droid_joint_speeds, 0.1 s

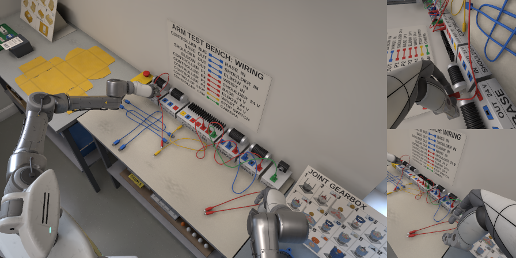R joints 73 98 -57 120 112 -52 26, 564 -329 1123, -12 32 -94, 93 37 0, 12, tips 15 31 134, 17 71 135, 7 47 80, -11 43 71. L joints 56 71 -79 76 30 7 -12, 825 472 919, 82 27 -50, -31 95 1, 0, tips 18 -41 122, 19 -62 123, 7 -49 68, -11 -46 60. Torso joints 680. Base. Camera 132 -455 2058, 44 42 -79, 69 -73 0

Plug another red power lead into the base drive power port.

[0.00, 0.00, 0.00, 0.00, 0.00, 0.00, 0.00, 0.89, 0.000, 0.000, 0.000, 0.000, 0.000, 0.000, 0.000, 0.000, 0.000, 0.000, 0.000, 0.000, 0.04, -0.26, -0.18, -0.50, 0.01, 0.32, -0.07, 1.00, 0.000, 0.000, 0.000, 0.000, 0.000, 0.000, 0.000, 0.000, 0.000, 0.000, 0.000, 0.000, 0.000, 0.000, 0.000, 0.00]
